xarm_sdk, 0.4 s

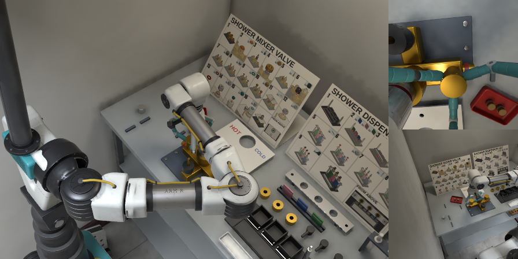R 496 -119 48, 0 0 -100, 61 79 0, 32, tips 0 -22 166, 20 11 167, -19 12 167. Camera -202 -833 1417, 43 44 -79, 75 -66 4
arm.set_servo_cartesian([496.2, -119.4, 48.3, -179.9, 0.2, 142.1])
arm.set_gripper_position(156)
arm.move_thumb(0.0, -22.2, 166.3)
arm.move_index(19.7, 11.1, 167.1)
arm.move_middle(-19.4, 11.6, 166.8)

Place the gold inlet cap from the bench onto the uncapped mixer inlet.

arm.set_servo_cartesian([496.6, -119.7, 45.1, -180.0, 0.2, 142.1])
arm.set_gripper_position(86)
arm.move_thumb(0.0, -16.5, 163.9)
arm.move_index(12.4, 6.7, 163.4)
arm.move_middle(-13.0, 7.4, 163.1)
